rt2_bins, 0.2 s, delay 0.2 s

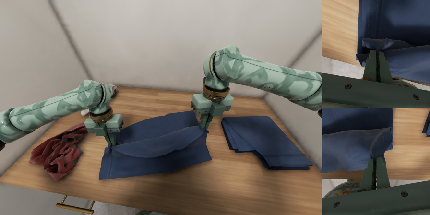R 403 -159 990, -15 -2 -99, 15 -99 0, 4. L 374 197 910, -24 -1 -97, 3 -100 0, 3. Base. Head 0 46. Camera 171 0 1316, 70 0 -72, 0 -100 0

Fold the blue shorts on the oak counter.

0 143 129 115 127 133 127 251 136 128 122 128 135 127 254 128 128 128 128 128
